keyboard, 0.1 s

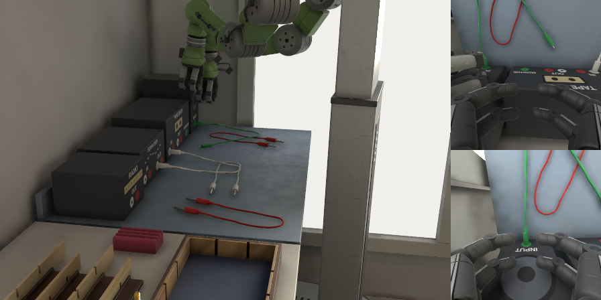R -63 443 1880, -4 100 1, -19 0 -98, 26, tips 19 -21 131, 18 21 130, -18 21 131, -18 -21 131. L -114 374 1754, -14 99 7, -18 5 -98, 23, tips 18 21 129, 18 -18 129, -18 -17 129, -18 16 129. Base. Camera 546, 0 31 95, 100 -1 0

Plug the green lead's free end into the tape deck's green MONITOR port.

L> d16 f19 s11 q8 l2 z4 index 0 1 0
